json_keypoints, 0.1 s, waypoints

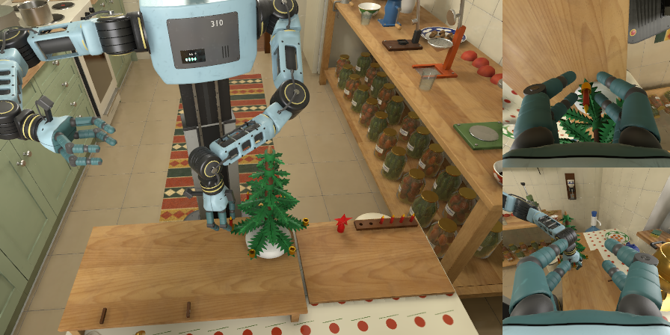R 420 -292 478, 42 89 -21, 91 -42 0, 50, tips 19 -33 131, 19 33 131, -19 33 131, -19 -33 131. L 449 -46 163, 7 13 -99, -90 45 -1, 27, tips 19 22 131, 19 -22 131, -19 -21 131, -19 21 131. Base. Camera 1089 -117 948, -72 18 -67, 26 97 -2
{"right": {"points": [369.7, -398.7, 503.0, 387.9, -277.5, 478.4, 451.3, -307.3, 478.3], "thumb": [18.6, -32.9, 131.0], "index": [18.6, 33.3, 131.0], "middle": [-18.6, 33.0, 131.2], "ring": [-18.6, -33.3, 131.2]}, "left": {"points": [440.3, -61.6, 281.8, 428.0, -35.5, 163.0, 470.4, -56.6, 163.4], "thumb": [18.6, 21.8, 131.0], "index": [18.6, -21.9, 131.2], "middle": [-18.6, -20.9, 131.3], "ring": [-18.6, 21.0, 130.9]}, "base": [0.0, 0.0, 0.000]}

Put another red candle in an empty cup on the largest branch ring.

{"right": {"points": [369.6, -398.9, 503.4, 387.7, -277.8, 478.3, 451.0, -307.5, 478.3], "middle": [-18.6, 32.1, 130.6], "ring": [-18.6, -33.2, 131.2]}, "left": {"points": [439.1, -66.7, 286.5, 417.4, -35.5, 167.7, 478.4, -65.8, 168.1], "thumb": [18.6, 35.9, 131.0], "index": [18.6, -36.2, 131.2], "middle": [-18.6, -36.0, 131.2], "ring": [-18.6, 36.1, 130.9]}, "base": [-0.2, -0.1, 0.000]}
